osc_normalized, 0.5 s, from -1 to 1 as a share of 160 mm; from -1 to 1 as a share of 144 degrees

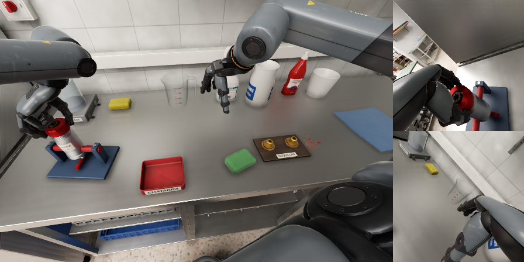R 481 -252 226, 0 0 -100, 100 5 0, 96, tips 17 -13 122, 29 106 123, 6 107 125, -18 107 121. L 592 204 187, -1 0 -100, 25 -97 -1, 51, tips 16 -12 124, 27 -80 125, 6 -79 125, -13 -42 56. Base. Head -24 46. Camera 124 -32 512, 64 -28 -72, -40 -92 0

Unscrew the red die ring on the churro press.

[0.000, 0.000, 0.000, 0.000, 0.000, 0.000, -1.00, 0.000, 0.000, 0.000, 0.000, 0.000, 0.000, 0.000, 0.000, 0.000, 0.000, 0.000, 0.000, 0.003, 0.007, -0.003, -0.003, -0.002, -0.083, -0.12, -0.016, 0.179, 0.031, 0.006, -0.095, 0.013, 0.000, -0.099, 0.023, -0.001, 0.001, -0.005, 0.000, 0.000, 0.000, 0.000, 0.000]
